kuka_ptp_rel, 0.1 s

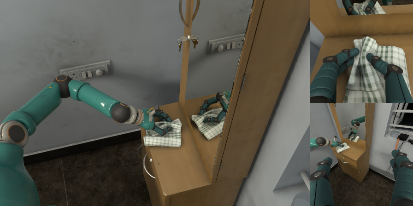R joints 63 82 50 141 99 -85 127, 425 -228 978, 78 53 -34, 56 -83 0, 126, tips 0 -75 146, 12 74 147, -12 74 147. L joints 85 72 -37 112 -143 71 -37, 707 252 692, 78 0 -62, -6 -100 -7, 17, tips 0 18 146, 12 -13 146, -12 -19 145. Torso joints 171. Camera 427 -601 2019, 15 58 -80, 97 -26 0

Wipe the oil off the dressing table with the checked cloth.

L: PTP_REL {A1 0.56, A2 -0.49, A3 -0.16, A4 -1.86, A5 0.36, A6 -0.79, A7 -1.21}
L: GRIP(17.4)
